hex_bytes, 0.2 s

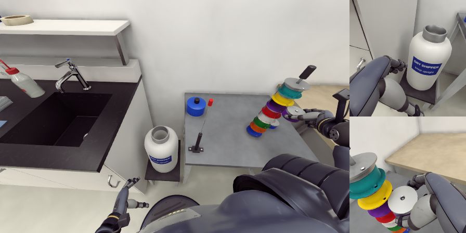R 514 371 333, -18 67 72, 97 -1 25, 60, tips 15 10 124, 24 85 125, 6 85 125, -10 43 56, -22 42 51. L -151 625 90, 55 77 33, 52 0 -85, 96, tips 15 12 123, 21 -106 124, 4 -106 125, -13 -107 122, -28 -104 102. Base. Head -21 49. Camera 1057, 0 75 66, 100 0 0

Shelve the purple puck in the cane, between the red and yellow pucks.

88E80789C800800800879800800800800800800800800800800800800800800800800800800800800800000800800800800800800800800800800800800800800800800800800800800
